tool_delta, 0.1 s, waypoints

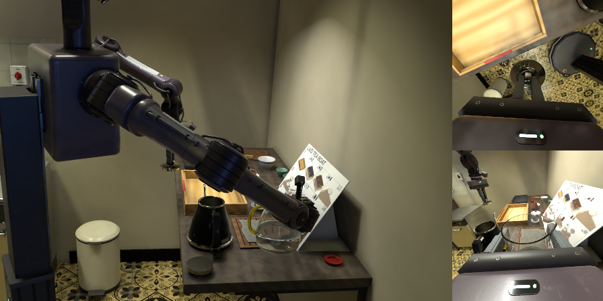R 200 557 1254, -17 19 97, 98 0 18, 84. L -189 588 1650, -1 100 0, -34 0 -94, 13. Base. Camera 1640, 2 31 95, 100 -6 0

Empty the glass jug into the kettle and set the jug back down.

R567443501500501500490 L499499500501501500487 B500500500
